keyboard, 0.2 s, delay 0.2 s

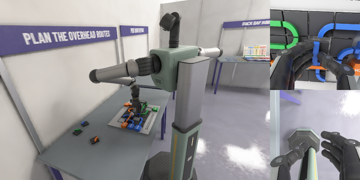R 507 587 1339, 5 100 -1, 99 -5 -9, 26, tips 0 -23 145, 23 21 146, 0 21 146, -23 21 146. L -20 661 968, 2 100 5, -42 5 -91, 6, tips 0 13 144, 23 -11 146, 0 -10 147, -23 -11 146. Base. Camera 1550, -2 41 91, 100 6 0

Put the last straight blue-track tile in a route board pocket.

R> w1 L> x6
